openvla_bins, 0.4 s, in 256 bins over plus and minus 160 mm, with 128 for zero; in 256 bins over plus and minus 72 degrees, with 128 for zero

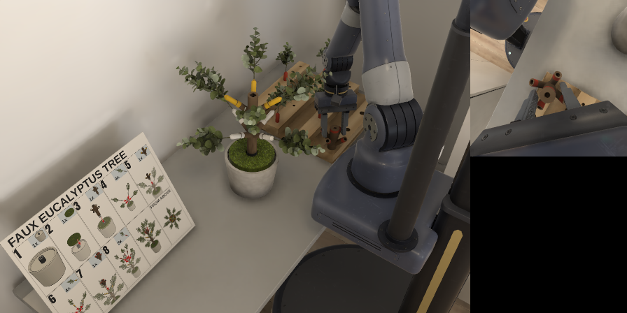R 289 -73 1591, 5 86 50, -99 11 -9, 46. Base. Camera 1173, -1 -71 -71

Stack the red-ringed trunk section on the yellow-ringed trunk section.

128 129 129 129 127 128 0 128 128 128
